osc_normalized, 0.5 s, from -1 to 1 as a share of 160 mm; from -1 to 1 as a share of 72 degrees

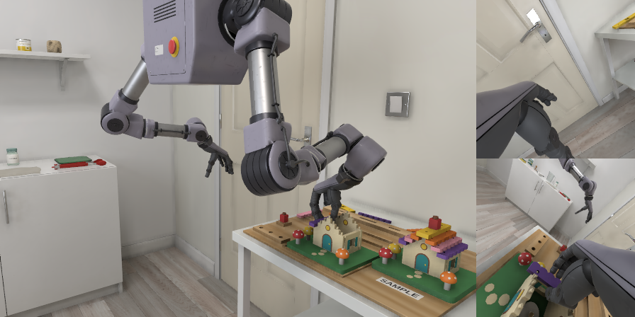R 269 -235 890, 1 3 -100, -1 100 3, 24, tips 14 27 124, 22 67 125, 5 67 126, -12 43 56, -28 40 51. L 329 387 892, 0 1 -100, -100 0 0, 96, tips 15 12 123, 26 -105 124, 5 -106 125, -16 -106 122, -40 -102 103. Base. Camera -497 -866 1237, 58 79 -18, 81 -59 1

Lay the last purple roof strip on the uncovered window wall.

[0.086, 0.012, 0.227, -0.014, 0.006, -0.052, 0.38, 0.000, -0.016, 0.000, 0.001, 0.017, 0.002, 0.000, 0.015, 0.000, 0.001, -0.010, 0.045, 0.003, -0.014, 0.042, 0.000, 0.000, 0.000, 0.000, 0.000, 0.000, -1.00, 0.000, 0.000, 0.000, 0.000, 0.000, 0.000, 0.000, 0.000, 0.000, 0.000, 0.000, 0.000, 0.000, 0.000, 0.000, 0.000, 0.000, 0.000]
